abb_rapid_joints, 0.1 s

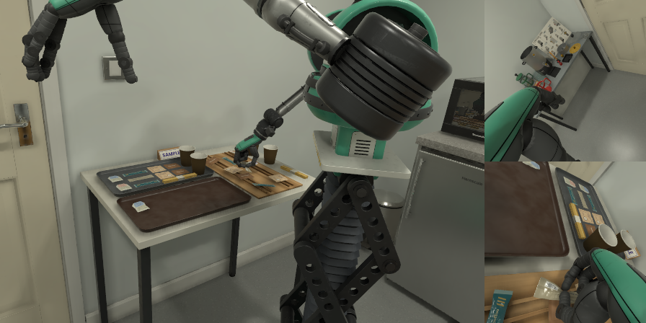R joints -66 74 18 112 34 -18 37, 276 -408 60, -6 0 -100, 99 13 -6, 0, tips 17 37 108, 19 52 108, 6 45 63, -10 43 56, -22 42 51. L joints 65 82 -36 113 72 -90 40, 441 395 500, 0 0 -100, -96 -26 -1, 96, tips 15 12 123, 21 -106 124, 4 -106 125, -13 -107 122, -28 -104 102. Torso joints 416. Base. Camera 170 878 576, 9 -93 -35, -99 -12 7
T_ROB_R: MoveAbsJ [-66.4,73.8,18.3,112.5,33.8,-18.0,37.0], vmax, fine, tool0;
T_ROB_R: g_MoveTo 0.0;
T_ROB_R: Set_thumb [16.5,36.6,107.5];
T_ROB_R: Set_index [19.5,51.6,108.1];
T_ROB_R: Set_middle [6.4,45.0,62.7];
T_ROB_R: Set_ring [-10.5,43.2,55.6];
T_ROB_R: Set_little [-22.1,41.6,50.7];
T_ROB_L: MoveAbsJ [65.0,81.9,-36.0,113.2,72.2,-90.4,40.3], vmax, fine, tool0;
T_ROB_L: g_MoveTo 96.0;
T_ROB_L: Set_thumb [15.1,12.0,123.1];
T_ROB_L: Set_index [21.1,-105.7,124.2];
T_ROB_L: Set_middle [4.0,-106.2,125.3];
T_ROB_L: Set_ring [-12.5,-106.9,121.5];
T_ROB_L: Set_little [-28.1,-104.4,102.2];
Set_torso [415.7];
Set_base [0.0,0.0,0.0];

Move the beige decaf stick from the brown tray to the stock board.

T_ROB_R: MoveAbsJ [-68.6,69.2,22.6,109.4,60.9,-15.5,1.9], vmax, fine, tool0;
T_ROB_R: Set_thumb [17.9,43.9,104.0];
T_ROB_R: Set_index [20.4,45.7,104.8];
T_ROB_R: Set_middle [6.4,44.7,63.3];
T_ROB_R: Set_ring [-10.7,43.5,55.5];
T_ROB_R: Set_little [-21.6,41.6,50.6];
T_ROB_L: MoveAbsJ [65.1,81.7,-36.0,113.0,72.1,-90.5,40.2], vmax, fine, tool0;
Set_base [-0.2,-0.2,0.0];
